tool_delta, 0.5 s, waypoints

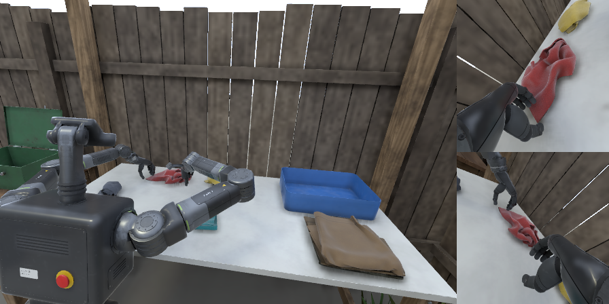R -212 549 1009, -7 98 20, -33 -21 92, 42, tips 15 19 125, 21 76 125, 4 75 125, -12 75 121, -27 78 110. L -479 609 1169, 5 100 6, -68 8 -73, 44, tips 15 -17 124, 21 -76 125, 4 -76 125, -13 -77 122, -27 -79 109. Base. Camera 641, 1 35 94, 100 -4 0

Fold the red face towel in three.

R500500500500500500501t500500500i500500500m500500500r500500500l500500500 L502502519500500500500t500500500i500500500m500500500r500500500l500499500 B500500500
